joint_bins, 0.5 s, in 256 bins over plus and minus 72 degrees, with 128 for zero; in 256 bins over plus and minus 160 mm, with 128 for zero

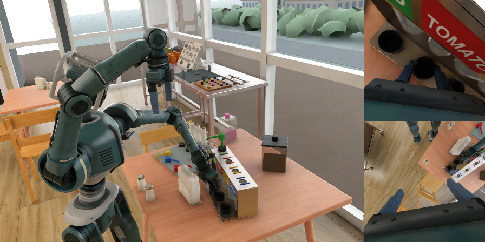R joints 155 7 -126 52 -27 115 -142, 406 -94 1466, 0 0 -100, 0 100 0, 110. L joints 67 58 -100 103 46 -73 -66, 447 355 858, 24 33 -91, 82 -58 0, 50. Torso joints 481. Base. Camera 788 -996 1804, -31 87 -38, 95 30 -8

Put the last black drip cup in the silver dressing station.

128 128 128 128 128 128 128 255 127 127 128 126 127 129 129 141 128 128 128 128
